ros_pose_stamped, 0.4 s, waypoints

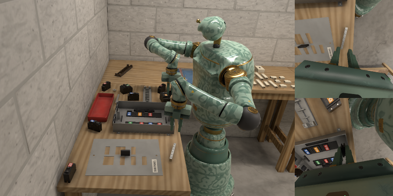R 317 -25 998, 2 11 -99, -98 22 0, 11. L 405 352 1010, 0 -1 -100, -89 47 0, 24. Base. Camera 759 1235 1661, -21 -86 -47, -98 21 4
right_pose: {position: {x: 0.3171, y: -0.0254, z: 0.9976}, orientation: {x: -0.625, y: 0.779, z: 0.038, w: 0.043}}
right_gripper: {position: 0.0107}
left_pose: {position: {x: 0.4052, y: 0.3520, z: 1.0101}, orientation: {x: 0.517, y: -0.856, z: 0.002, w: 0.002}}
left_gripper: {position: 0.0237}
base: {forward: 0.0000, left: 0.0000, turn_left: 0.000}

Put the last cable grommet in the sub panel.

right_pose: {position: {x: 0.3108, y: 0.0087, z: 0.9662}, orientation: {x: -0.624, y: 0.778, z: 0.047, w: 0.056}}
right_gripper: {position: 0.0000}
left_pose: {position: {x: 0.4054, y: 0.3521, z: 1.0099}, orientation: {x: 0.518, y: -0.855, z: 0.003, w: 0.002}}
base: {forward: 0.0000, left: -0.0001, turn_left: 0.000}
